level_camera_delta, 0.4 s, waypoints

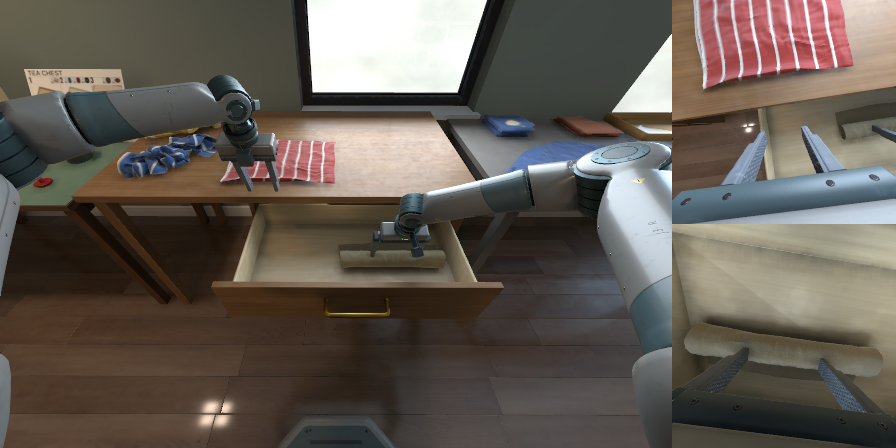R 192 666 524, 0 97 25, -100 0 0, 128. L -206 429 576, 0 97 24, 100 0 -1, 64. Base. Head 0 45. Camera 1329, 0 71 70, 100 0 0

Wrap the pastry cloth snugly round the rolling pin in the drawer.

R501501520518500500500 L500500500 E500499
